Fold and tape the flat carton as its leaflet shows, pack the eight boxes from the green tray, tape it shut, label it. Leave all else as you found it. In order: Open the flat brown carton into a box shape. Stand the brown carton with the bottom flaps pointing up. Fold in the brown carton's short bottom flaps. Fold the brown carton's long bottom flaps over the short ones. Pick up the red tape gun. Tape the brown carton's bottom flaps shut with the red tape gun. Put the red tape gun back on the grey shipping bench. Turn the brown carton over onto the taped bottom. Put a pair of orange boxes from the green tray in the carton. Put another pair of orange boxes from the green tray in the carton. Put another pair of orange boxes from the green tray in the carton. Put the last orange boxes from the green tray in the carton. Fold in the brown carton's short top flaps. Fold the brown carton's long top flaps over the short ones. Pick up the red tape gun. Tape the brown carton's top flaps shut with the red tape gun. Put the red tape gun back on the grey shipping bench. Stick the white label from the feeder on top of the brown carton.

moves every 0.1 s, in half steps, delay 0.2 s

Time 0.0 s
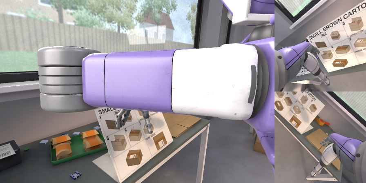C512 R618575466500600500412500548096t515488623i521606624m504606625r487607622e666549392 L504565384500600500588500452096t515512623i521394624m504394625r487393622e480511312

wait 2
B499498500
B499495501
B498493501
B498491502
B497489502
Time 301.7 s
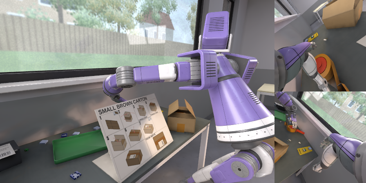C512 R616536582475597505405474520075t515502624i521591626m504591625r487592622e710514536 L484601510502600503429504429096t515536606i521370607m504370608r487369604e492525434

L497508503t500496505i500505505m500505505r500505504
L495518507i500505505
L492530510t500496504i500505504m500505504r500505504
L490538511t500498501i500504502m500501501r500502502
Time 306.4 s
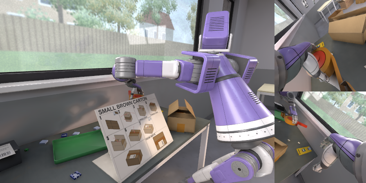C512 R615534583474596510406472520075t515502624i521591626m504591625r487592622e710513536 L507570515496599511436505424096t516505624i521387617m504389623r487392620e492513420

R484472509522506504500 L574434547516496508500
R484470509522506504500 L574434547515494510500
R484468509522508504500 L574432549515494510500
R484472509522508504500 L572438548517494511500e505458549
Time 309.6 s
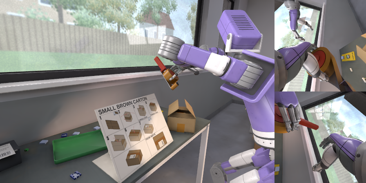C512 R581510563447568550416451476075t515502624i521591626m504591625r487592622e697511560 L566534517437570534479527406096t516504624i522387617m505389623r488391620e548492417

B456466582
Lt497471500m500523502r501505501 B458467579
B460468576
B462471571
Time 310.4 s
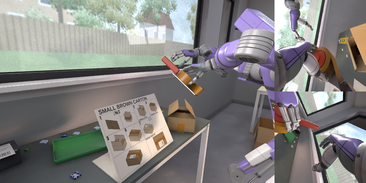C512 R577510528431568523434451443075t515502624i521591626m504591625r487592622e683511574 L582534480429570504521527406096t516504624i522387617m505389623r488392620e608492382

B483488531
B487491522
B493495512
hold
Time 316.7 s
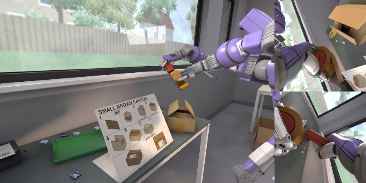C512 R545522508445581519429467438000t533563600i520540572m505537569r490536565e645507560 L567533481410543507486487402096t519507624i523383615m505387622r487391619e625483386

Ri500504484r500505488 Lt498513495i499490493m500491493r500491494
Rm500505491r499506488 Lt497521489i500490495m499488491r500483488
Rt500502499m500506491 Lt498524483i500494497m499491493r500487491
Rr499507487 Lt499515487i500497498m499497497r500493495
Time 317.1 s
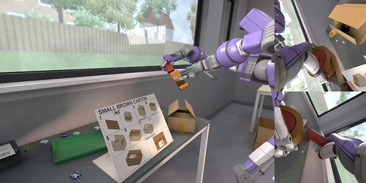C512 R545522508445581520429467438000t534563600i521539571m505537567r491535564e645507560 L567533481410543506487487402096t517518621i521375610m505380617r487383614e625483387

Rt500503500i500505484m500507491 Lt497501497m500501501r500500501
Rt500503500 Lt498495503r500503503
Rt501503500i500504484r499508486 Lt500495504
Lt501497503
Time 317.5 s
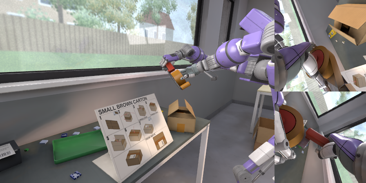C512 R546522508445582519429467438000t534564601i520539571m506537567r490535564e645507560 L567533481410543506487487402096t514535608i521371607m504375613r487373608e624483387

Rt501504499i500504483r499507486
Rt500504499 Lt501498502
Rm500507492r499507486 Lt501498501i500501502
Rt499505498 Li500503503
Rt499505497i499504483r499507485 Lt500499500i500504504
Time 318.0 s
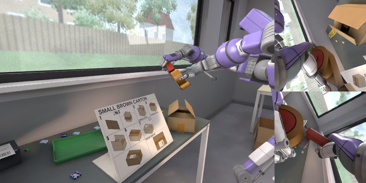C512 R546522508445581519429467438000t536564603i520539570m506537567r490535563e645507560 L567533481410543506487487402096t515531612i521371607m504375613r487375610e624483387

Ri499504482 Li500505504
Rt499505496 Lt499500500
Lt499500500
Rt499505496i499504482 L501500498t499500499
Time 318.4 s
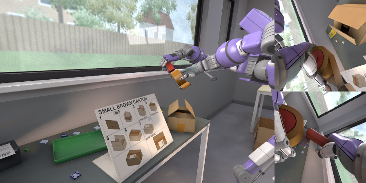C512 R546522508445581519429467438000t535564603i520539570m506537567r490535563e645507560 L567533481410543506487487402096t515531611i521375612m504375613r487375610e624483387

Rt499505496m499508493r500508485 Lt500500499
L501500498
Rt499505497 L505498498t500501499
Rt499505497 L525496495t500502499
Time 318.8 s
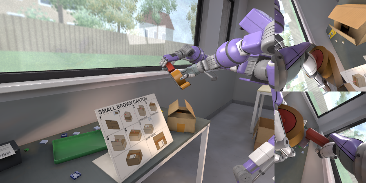C512 R546522508445581519429467438000t535565602i520539570m505537567r491535563e645507560 L567533481410543506487487402096t514532610i521376612m504375613r487375610e625483386

R504498501 L550494493t500501500
R510498512500502500500r499507484 L557492485t500499502
R521498529503504503500i500504482m500508493 L553490477t501498503
R541498556505508508500 L542488467501498498500
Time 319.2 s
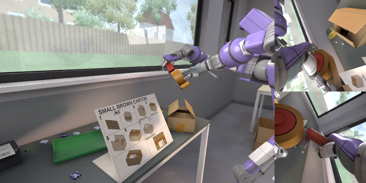C512 R546522509445581520429467438000t535565602i520539570m505537567r491535563e646507561 L575532479410543506487487402096t514533610i521376612m504375613r487375610e626483383

R556498580508510512500t499506497 L529490462505496493500
R564500592512510515500 L515498478512488485500t500499500
R564502592512510515500 L505506498519480477500e496510500
R560502591512510513500 L498512512520478473500
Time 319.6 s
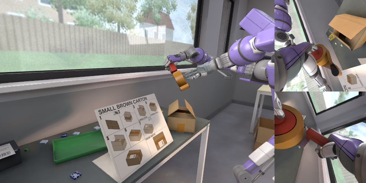C512 R556521524439573530429465440000t535565602i520539570m506537567r491535563e660510570 L581531472412548505490492401096t515531612i521376612m504375613r487375610e629482376

R560502591510510512500t499506496i499504482 L497514514524476470500
R563500589510510512500 L497514514526476471500
R564500592512512515500t499506495 L495514513526476471500
R563500589512510515500m499508494 L495514513523476472500
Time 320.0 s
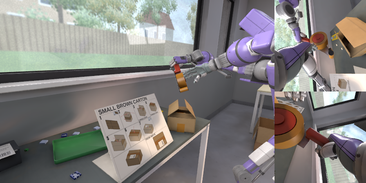C512 R569522544433562541428462441000t535565602i520539570m506537567r491535563e681514577 L581534475423564500507509401096t515530612i521376612m504375613r487375610e626486378

R559502588512510513500 L495514513524476470500
R556502585513510511500e584514497 L497516514526474469500e488522510
R550498583515510510500r499507484 L495516513529472468500
R541494573518508504500 L494518515530470464500
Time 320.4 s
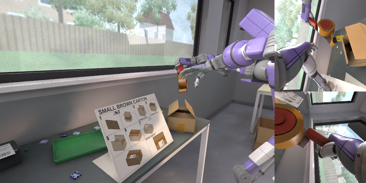C512 R581522563431549552428461442000t535566601i520539570m505537567r491535563e701517578 L581538478439579501529523407096t515530612i521376612m504375613r487375610e623491381

R530492564520506497500m500508494 L493520514534468461500
R520490556524506494500t498505497 L494524517537464458500
R512494547527504491500 L493528519537464458500
R510504538527502491500 L495536526538464456500e487546519
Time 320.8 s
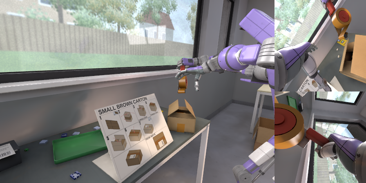C512 R588520578433539563426470440000t535566601i520539570m506537567r490535562e711517577 L581543481462592510557531424096t515530612i521376612m504375613r487375610e620499383

R507514528526500493500r499507483e507498498 L495542530538464456500
R503530514526496493500e509504499 L499548538538462456500
R499544502525492495500e504508500 L502556541537464458500
R496558488523490496500e502510501 L502554546532470465500
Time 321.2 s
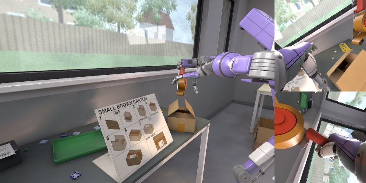C512 R590523585434528570425487435000t535566602i520539570m506537567r490535562e712516576 L581552489488595529584525452096t515530612i521376612m504375613r487375610e617511387

R492572476520486497500e496518500 L506560547526476471500e496540522
R488584464516484497500e491526501 L508556548518482479500e497556542
R488590457512482496500t499504497e487534501 L510554548512486485500e501560543
R487582459510482497500i499505482 L510548542508492490500
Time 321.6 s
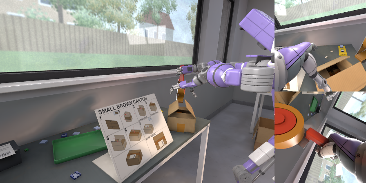C512 R588537580428518567431499427000t535566602i520539570m506537567r490535562e712521576 L582563499501589546595513472096t515530612i521376612m504375613r487375610e616522395

R490562469507486498500 L506532530506494496500
R496536482 L505520517
R498512493 L502506505
hold
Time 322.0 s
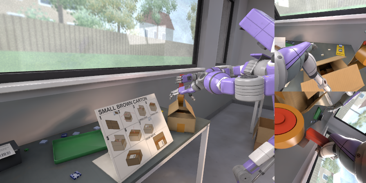C512 R586550573422514561439504421000t535566601i520539570m506537567r490535562e710527576 L584571506504586550597509477096t515530612i521377612m504375613r487375610e616530401

hold
R498496495504492500500 L500502500t500498501i500503502m500503502r500503502
R497492490508486503500 L502508501t500493505i500508506m500509506r500509506
R498494489506490502500t499503498 L502518501t500489507i500512508m500513508r500512508
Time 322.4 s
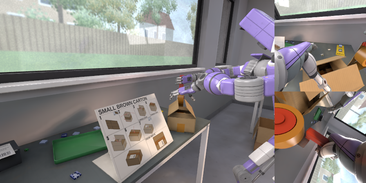C512 R585550573421514560440505420000t535566601i520539570m506537567r490535562e710527576 L584571506503586550597509477096t515530612i521377613m504376614r487376610e616531401

R498498489 L500526500i500512508m500512508r500511508
R497500490501498498500 L500530500t500494504i500512507m500511507r500511506
R498500493 L501530498t500496502i500511505m500511504r500512504
R498502493501500498500 L500530500t500496502i500513503m500512502r500512502e502514501
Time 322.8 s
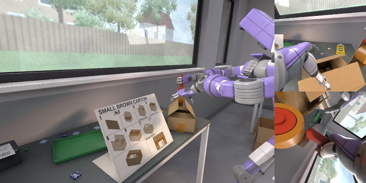C512 R585549571418511556444507417000t535565601i520539570m506537567r490535562e710528576 L584576506503586550597509477096t515519619i521390622m504390624r487390620e617534401

R499502491 L500530500t500493503i500510501m500511500r500510501e502512501
R498502493501500498500 L500528500t500489504i500510500m500512500r500512500
R498500493 L502522501t500489503i500511500m500512500r500512500
R497500490501500498500 L503520499t500490501i500510500m500511500r500499500
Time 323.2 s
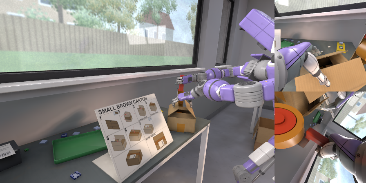C512 R584549569418511556444508417000t535565601i520539570m506537567r490535562e709528576 L584582506503586550597509477092t515512623i521405625m504405625r487404622e618537402

R497500490 L503520499t500497501i500501501m500499500r500501500
R499500491501500498500t500504498 L500520500501500498500r500501500
R498500493 L500522500t499492502i500506500m499505500r500501500
R496500492 L500524500t499491501m499507500r500501500
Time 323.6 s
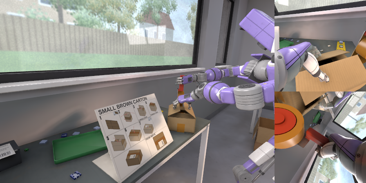C512 R584549568418510556444508417000t535565602i520539570m506537567r490535562e708527576 L584585506504586551597509477081t516506625i521411626m505410625r488407621e618539402

R496500492501500498500m499509494 L502526501t499492501r500502500
R496500492t499504497 L500526500t499493500i500503499
R498502493 L502526501t499491500i500503499m500504499
R496502492501500498500 L502528501t499490500r499503501
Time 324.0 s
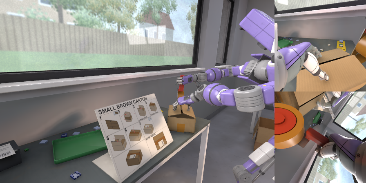C512 R584549566418510557444509418000t535565602i520539570m505537567r490535562e707527577 L584588506504586551597509477068t516501625i521420626m504416625r489408621e619541402

R496500492 L500528500t499489500i500502500m500503499
L500524500t498488500i500502500m500502500r499503501e503506503
Ri500505482 L500520500t498487500i500503500
R497502501 Lt498486499m500501500
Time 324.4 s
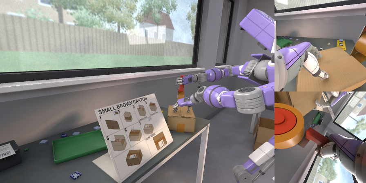C512 R584549564418510557444510418000t535565601i520539570m505537567r490535562e706527577 L584590506504586551597509477060t518496625i521423625m504419624r489407621e619542402

Rt498504498 Lt497486499i500502500m500501500
Lt497486498i500502500
Li499500500r498503501
R497500497 Lt497498499i500496500m500498500
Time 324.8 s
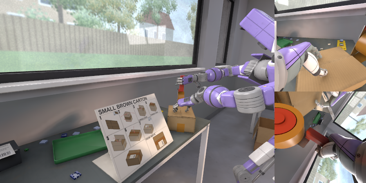C512 R584549564418510557444510418000t535565602i520539570m505537567r490535562e706527577 L584591506503586551597510477044t518482624i521425625m504420624r490407621e619542402

R493500491496500500500 Lt497504500i500494500r498502501
R490498486493500502500 Lt497506501m500497501
R489498483491498501500i499505482 Lt497507501i500496501
R492498482 Lt497508501
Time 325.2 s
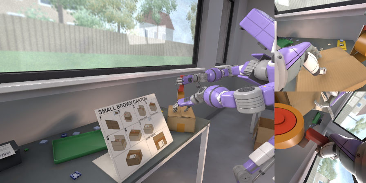C512 R583549563418510557444508418000t535565602i520538570m505537567r490535562e705527577 L584591506502586551597511477045t518479623i521420625m504419625r490408621e619542402

R495500485 Li500498500m500499500
Rt499505496 Lt498508501
R500500494489502500500t499506496 Li500499500m500499500
R500498496
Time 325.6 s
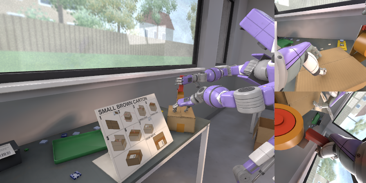C512 R582549561417509555446509417000t534564602i520538570m505537567r490535562e704526577 L583591506502586551597511478049t517482624i521418625m504417625r489408621e619542402

Rm500509494 Lt498507500
R500494494i500505482
R499482491
R498472489492502499500t500506496 Li500499500
R497466486
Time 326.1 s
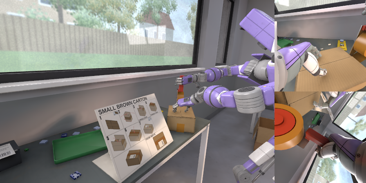C512 R582548561417509555446509417000t534564602i520538570m505537567r490535562e704526577 L583591506502586551597511478053t517484624i521417626m504417625r489408621e619542402

R497466484492502499500
R496464482496502499500
R495466475499504497500t499507496
R492464465503504497500
